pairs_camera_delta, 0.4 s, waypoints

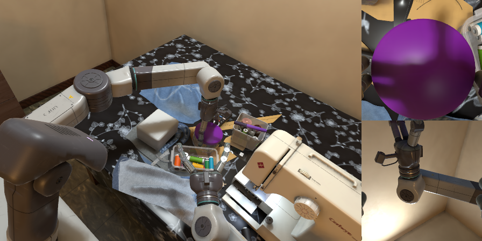R 70 87 718, -1 -79 61, -100 5 5, 126, tips 0 -75 146, 12 74 147, -12 74 147. L 110 44 928, 4 75 66, -48 59 -65, 122, tips 0 71 145, 12 -68 147, -12 -68 147. Camera 770, 10 -68 -73

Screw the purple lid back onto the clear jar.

R: position x=+0 y=+0 z=+0 thumb thumb_x=+0 thumb_y=+0 thumb_z=+0 index index_x=+0 index_y=+0 index_z=+0 middle middle_x=+0 middle_y=+0 middle_z=+0 | L: position x=+2 y=-8 z=-8 grip=+4 thumb thumb_x=+0 thumb_y=+3 thumb_z=+0 index index_x=+0 index_y=-6 index_z=+0 middle middle_x=+0 middle_y=-7 middle_z=+0
